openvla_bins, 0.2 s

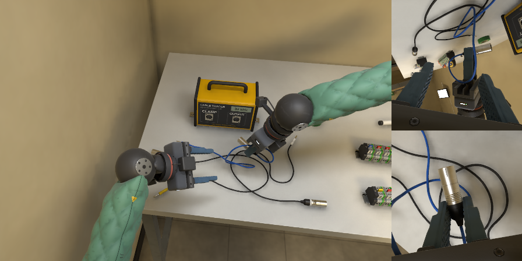R 163 58 872, -32 48 81, 75 -40 53, 17. L 36 90 780, 81 3 59, -12 -97 22, 60. Camera 775, 1 -67 -74

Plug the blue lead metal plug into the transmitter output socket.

123 124 137 122 152 143 0 117 135 125 124 105 111 145
